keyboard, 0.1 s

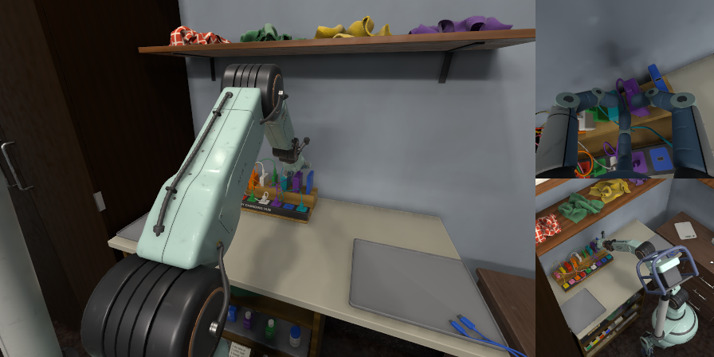R 122 364 965, 25 57 78, 34 71 -62, 20, tips 0 -17 133, 16 9 132, -15 9 133. Base. Camera 551, 0 40 92, 100 0 0

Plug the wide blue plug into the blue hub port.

> a1 r3 s4 z2 thumb 0 -2 0 index 2 1 0 middle -2 1 0
